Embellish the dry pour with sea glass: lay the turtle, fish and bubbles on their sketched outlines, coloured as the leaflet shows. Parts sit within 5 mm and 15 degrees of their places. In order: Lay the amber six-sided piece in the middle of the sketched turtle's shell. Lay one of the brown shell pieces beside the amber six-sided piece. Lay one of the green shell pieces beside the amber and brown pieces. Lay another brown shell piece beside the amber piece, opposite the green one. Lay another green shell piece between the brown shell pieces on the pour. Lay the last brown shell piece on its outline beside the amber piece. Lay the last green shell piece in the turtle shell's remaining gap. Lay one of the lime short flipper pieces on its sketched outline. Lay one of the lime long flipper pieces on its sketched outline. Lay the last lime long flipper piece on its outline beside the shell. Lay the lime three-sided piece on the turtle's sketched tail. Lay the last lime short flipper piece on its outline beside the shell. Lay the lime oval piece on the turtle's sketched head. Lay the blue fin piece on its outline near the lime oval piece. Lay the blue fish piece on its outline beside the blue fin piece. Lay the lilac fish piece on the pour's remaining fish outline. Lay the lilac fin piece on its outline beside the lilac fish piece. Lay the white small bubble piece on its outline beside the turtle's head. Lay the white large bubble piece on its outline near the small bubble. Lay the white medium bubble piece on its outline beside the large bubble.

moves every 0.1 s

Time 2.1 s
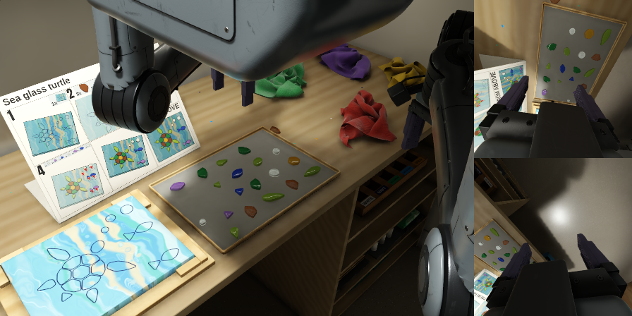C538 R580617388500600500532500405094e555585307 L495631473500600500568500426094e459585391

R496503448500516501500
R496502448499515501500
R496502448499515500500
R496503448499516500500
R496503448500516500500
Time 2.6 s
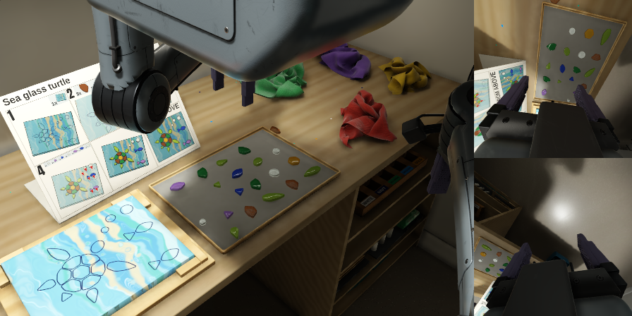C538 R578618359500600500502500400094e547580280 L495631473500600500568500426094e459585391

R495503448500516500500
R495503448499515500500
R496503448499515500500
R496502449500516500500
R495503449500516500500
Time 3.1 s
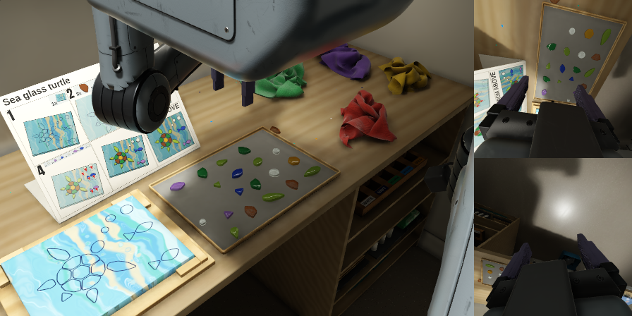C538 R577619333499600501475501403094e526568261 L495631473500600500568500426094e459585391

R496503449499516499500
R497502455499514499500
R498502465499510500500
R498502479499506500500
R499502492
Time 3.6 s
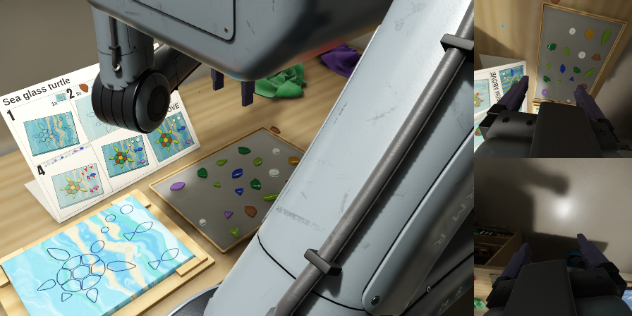C538 R576620312500600500454500411094e501561270 L495631473500600500568500426094e459585391

hold
hold
hold
hold
R500500500
B502499504
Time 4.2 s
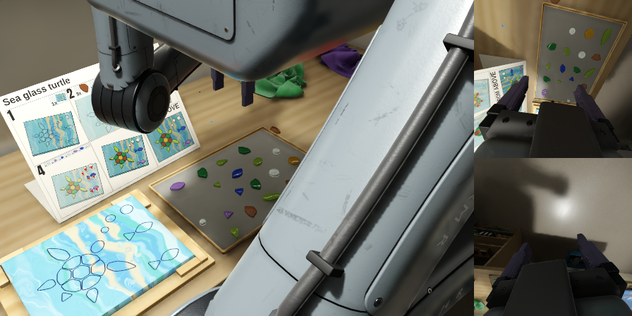C538 R576621311500600500454500411094e501561270 L495631473500600500568500427094e459585391

B505497509
B508495515
B511494522
B514492528
B517490533
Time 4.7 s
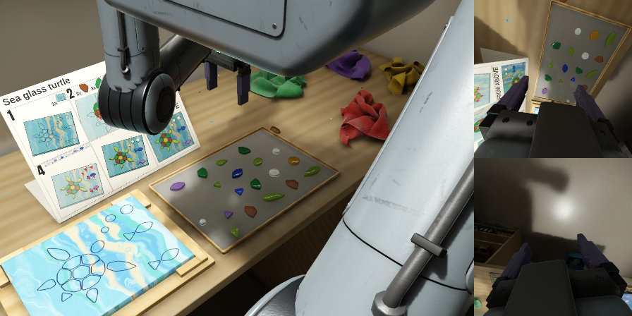C538 R585621319500600500461500408094e512561272 L491630474500600500574500432094e462585389

B520488539
B523487544
B526486549
B528485554
B530484559
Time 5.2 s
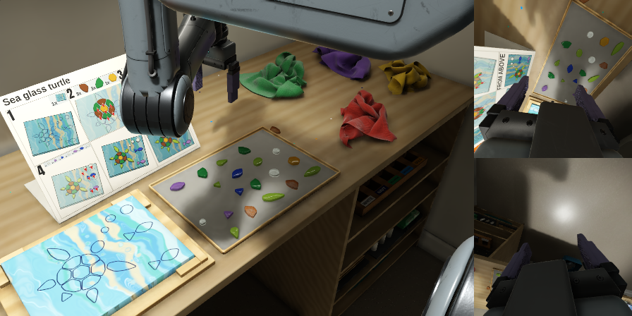C538 R604621341500600500479500402094e540561280 L483631476500600500585500447094e470585387

B532483563
B535481567
B537480571
B539480574
B540480576
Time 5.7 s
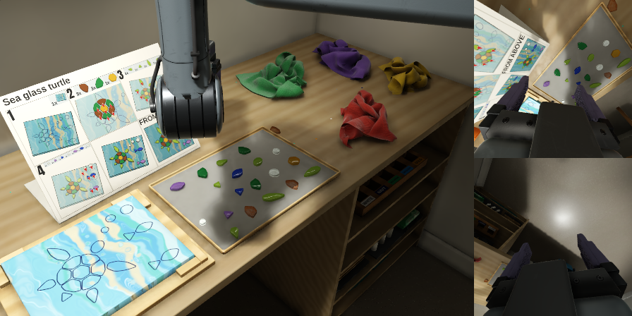C538 R622621373500600500503500400094e578561300 L473631475500600500595500469094e482585385

B541479578
B542478581
B543478582
B543478583
B544478583
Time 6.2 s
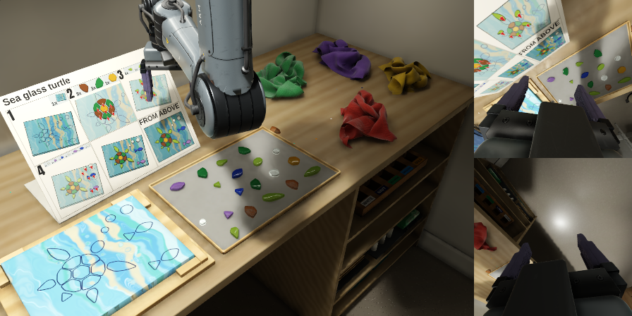C538 R633621424500600500537500407094e613561336 L458631469500600500600500503094e496585387

B544478583
B543478583
B543478583
B543478581
B542478579
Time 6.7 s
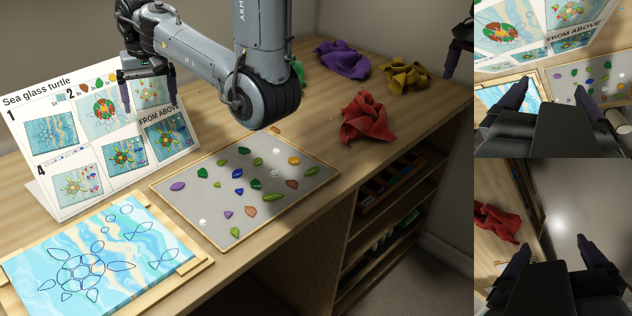C538 R628621472500600500564500423094e636561383 L447631460500600500594500534094e509585394

B540479577
B538480575
B537481572
B535481568
B533482564
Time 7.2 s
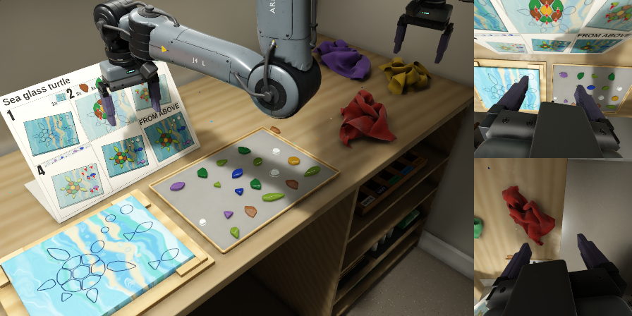C538 R611621511500600500583500444094e644561429 L441630450500600500581500559094e518585403

B531483560
B529484556
B527485551
B524487546
B521489540
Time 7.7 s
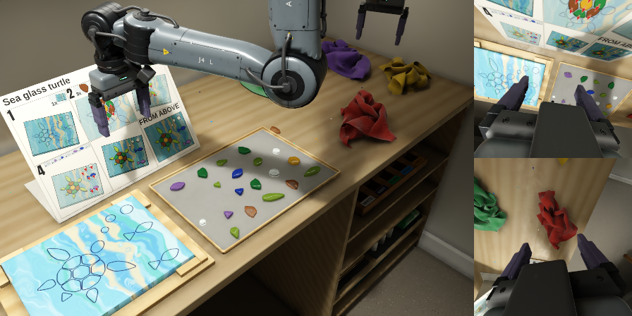C538 R592621536500600500592500462094e641561463 L438631441500600500567500574094e523585412

B518490535
B515491530
B512493524
B509495518
B506496511
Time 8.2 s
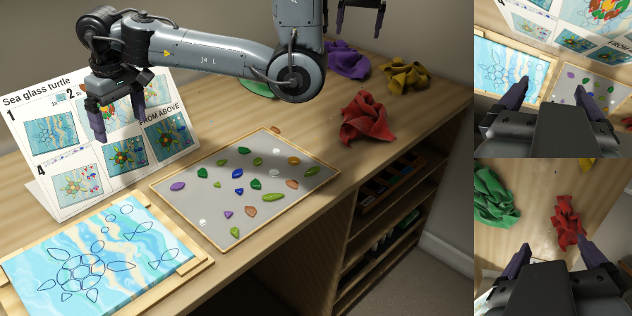C538 R582621546500600500596500471094e636561479 L437630437500600500560500580094e525585416

B502498505
hold
hold
hold
hold
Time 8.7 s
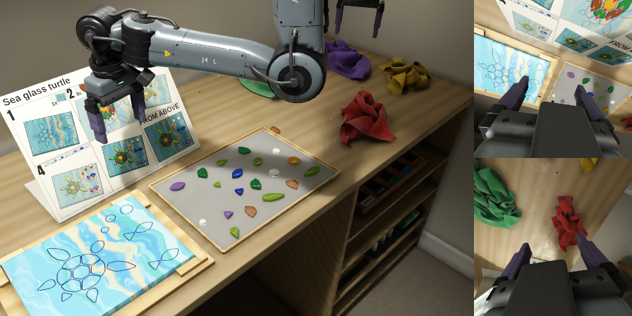C538 R581621546500600500596500471094e636561480 L437631437500600500560500580094e525585417

hold
L511501504500501500460
L524503508500503500460
L537507512500504500460
L545509515500504500500
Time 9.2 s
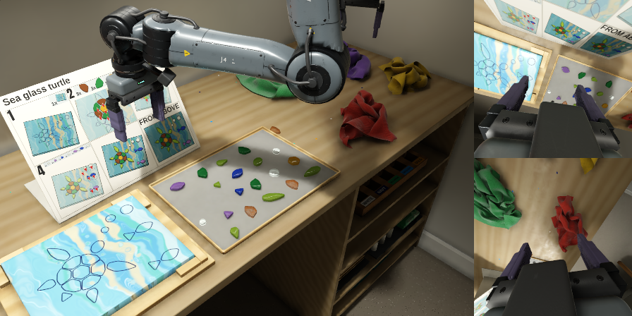C538 R581621546500600500596500471094e636561481 L449633441500600500563500577090e533584413

L548512516500504500500
L547514516500505500460
L546515516501505499473
L546516516501505499500
L546518517500505500500
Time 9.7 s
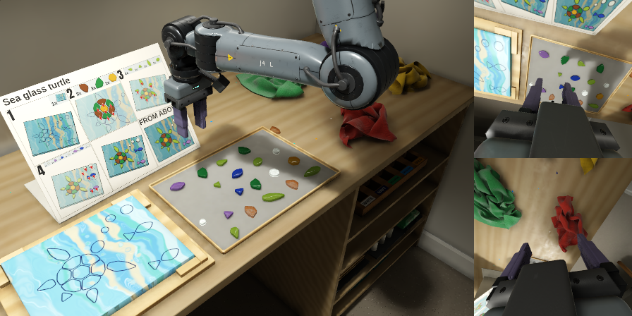C538 R581621546500600500596500471094e636561481 L475641451500600500570500571042e545577397

L545519516500505500500
L544520516501505500500
L545521516501504499500
L545521515501504499500
L544522516501505500500
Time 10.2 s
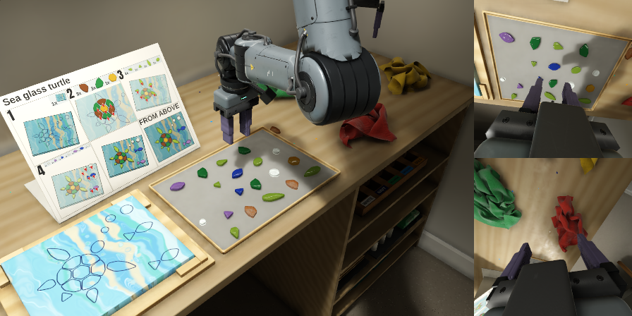C538 R581621546500600500596500471094e636561481 L500652460500600500576500565042e533574379

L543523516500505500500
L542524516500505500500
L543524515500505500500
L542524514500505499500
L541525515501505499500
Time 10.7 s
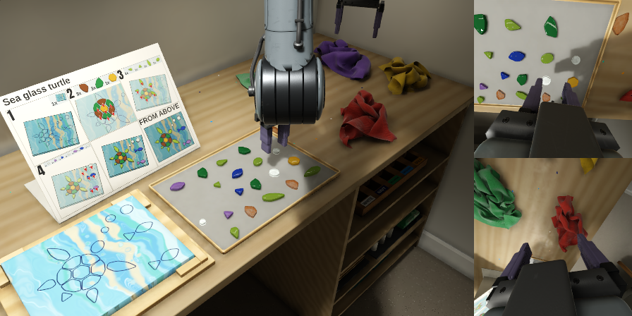C538 R581621546500600500596500471094e636561481 L521664468500600499581500558042e518578384

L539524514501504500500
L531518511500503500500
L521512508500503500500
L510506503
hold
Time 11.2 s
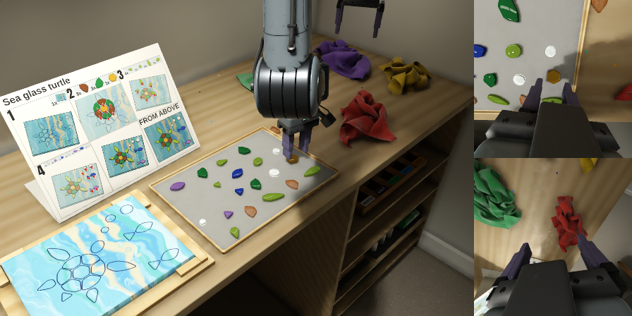C538 R581621546500600500596500471094e636561481 L535673474499600500585501553042e518582394

L500500500
hold
hold
L498500504500497500500
L496500508500494499500
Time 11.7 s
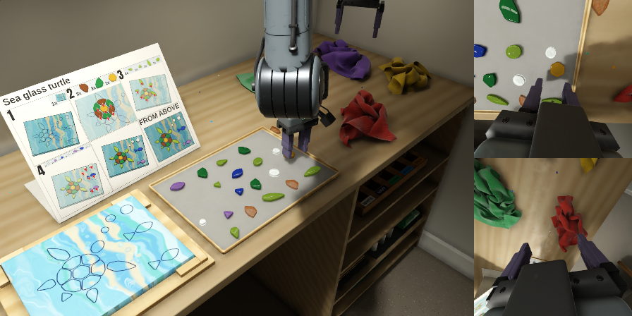C538 R581621546500600500596500471094e636561481 L535673475500600500583500556042e519582394

L496500510500491499500
L496500509500490500500
L496500509500492501500
L497499508500494500500
L498499505500496500500
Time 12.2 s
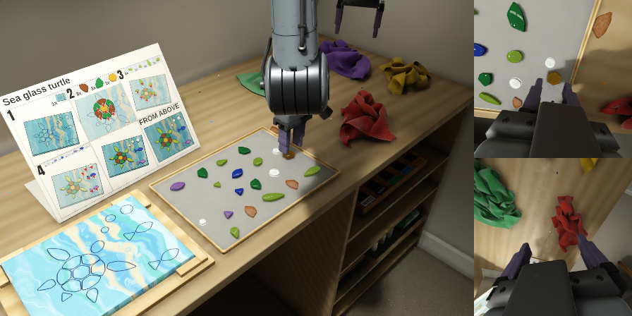C538 R581621546500600500596500471094e636561481 L533673480500600500574500568042e522583398

hold
hold
L499508502500499500500
L498516504500498500500
L500515503
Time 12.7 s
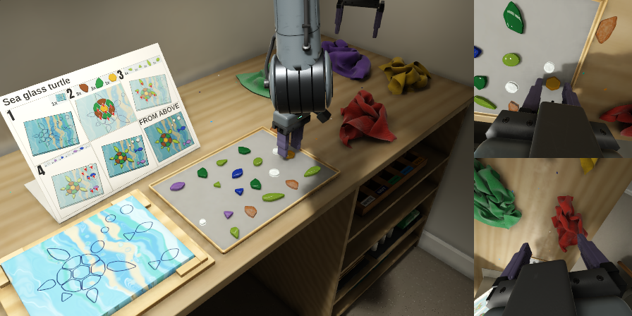C538 R581621546500600500596500471094e636561481 L532677481500600500572500569042e524583400

L500510501
L500505499
hold
L500500500
L500500500500500500473
L500501500
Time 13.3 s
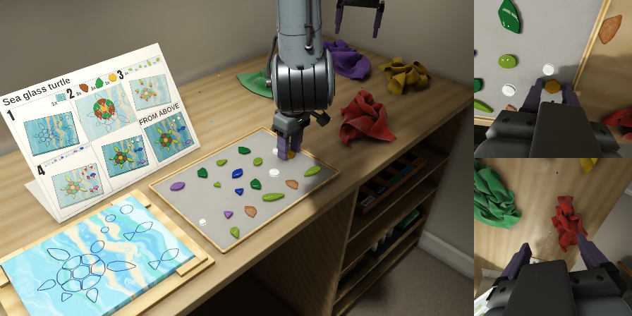C538 R581621546500600500596500471094e636561481 L532679481500600500572500569041e525583402

hold
hold
hold
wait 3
L500493500
L499485499500499500500
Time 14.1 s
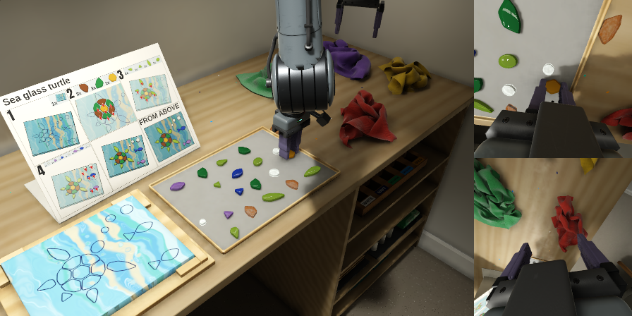C538 R581621546500600500596500471094e636561481 L532678481500600500572500569028e525583401

L494477494500497500500
L487471489500495500500
L475476479500495500500
L466484470500495500500
L462493465500494500500
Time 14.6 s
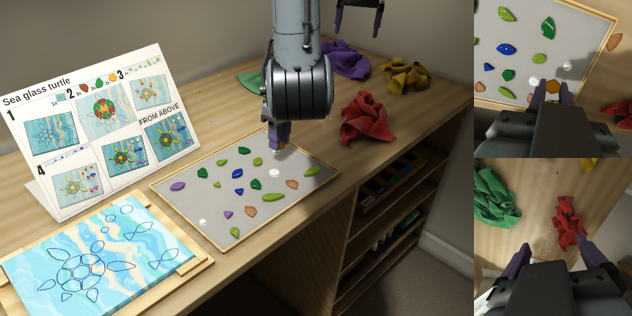C538 R581621546500600500596500471094e636561480 L522666472500600500566499575028e523579388

L460498465500494500500
L460500465500494500500
L459500465500495501500
L460500465499495501500
L459500465499494501500
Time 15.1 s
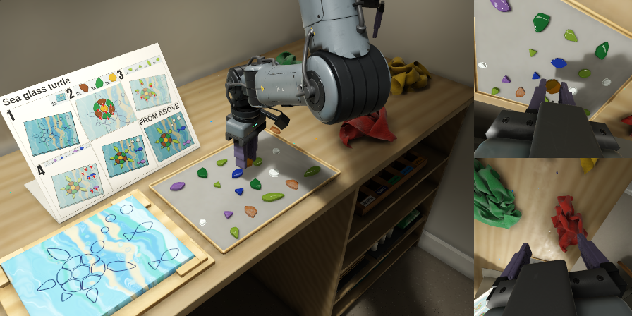C538 R581621546500600500596500471094e636561480 L501665452500600500558500582028e537572378

L459501465500494500500
L459500464500494500500
L459500464500494501500
L459500464499494501500
L459500464499494500500
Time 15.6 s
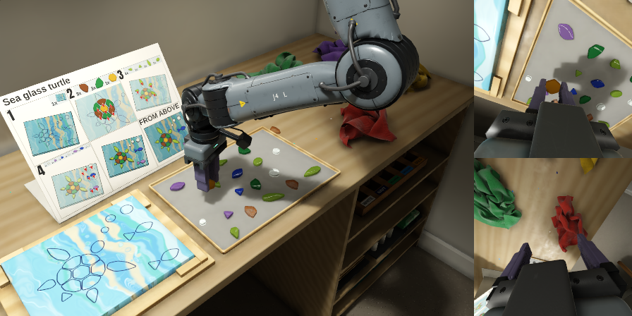C538 R581621546500600500596500471094e636561480 L481666433500600500549500587028e549573389

L460500464500495500500
L460500464500494500500
L460500464499494500500
L460499465499494500500
L460499464499495500500
